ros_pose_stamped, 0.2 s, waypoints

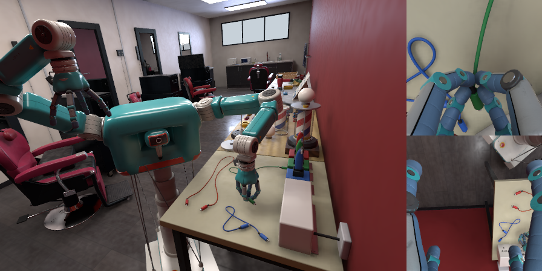R 365 -205 439, 0 0 -100, 0 100 0, 126, tips 0 -73 123, 72 0 123, 0 72 123, -72 0 123. L 448 282 56, 3 1 -100, -70 71 -1, 9, tips 0 9 122, 7 0 122, 0 -13 122, -14 0 122. Base. Camera 1017 -28 574, -90 25 -37, 30 95 -9
right_pose: {position: {x: 0.3653, y: -0.2049, z: 0.4385}, orientation: {x: 0.001, y: -1.000, z: 0.001, w: 0.002}}
right_gripper: {position: 0.1261}
right_thumb: {thumb_x: 0.0000, thumb_y: -0.0725, thumb_z: 0.1232}
right_index: {index_x: 0.0724, index_y: 0.0000, index_z: 0.1233}
right_middle: {middle_x: 0.0000, middle_y: 0.0724, middle_z: 0.1233}
right_ring: {ring_x: -0.0724, ring_y: 0.0000, ring_z: 0.1233}
left_pose: {position: {x: 0.4479, y: 0.2817, z: 0.0555}, orientation: {x: -0.381, y: 0.924, z: -0.001, w: 0.014}}
left_gripper: {position: 0.0087}
left_thumb: {thumb_x: 0.0000, thumb_y: 0.0092, thumb_z: 0.1217}
left_index: {index_x: 0.0072, index_y: 0.0000, index_z: 0.1215}
left_middle: {middle_x: 0.0000, middle_y: -0.0128, middle_z: 0.1218}
left_ring: {ring_x: -0.0135, ring_y: 0.0000, ring_z: 0.1221}
base: {forward: 0.0000, left: 0.0000, turn_left: 0.000}

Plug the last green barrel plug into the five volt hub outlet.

right_pose: {position: {x: 0.3650, y: -0.2050, z: 0.4385}, orientation: {x: 0.001, y: -1.000, z: 0.001, w: 0.002}}
left_pose: {position: {x: 0.4485, y: 0.2813, z: 0.0563}, orientation: {x: -0.380, y: 0.925, z: -0.001, w: 0.014}}
left_gripper: {position: 0.0000}
left_thumb: {thumb_x: 0.0000, thumb_y: 0.0005, thumb_z: 0.1167}
left_index: {index_x: -0.0054, index_y: 0.0000, index_z: 0.1136}
left_middle: {middle_x: 0.0000, middle_y: 0.0018, middle_z: 0.1141}
left_ring: {ring_x: 0.0023, ring_y: 0.0000, ring_z: 0.1138}
base: {forward: 0.0002, left: 0.0000, turn_left: 0.000}
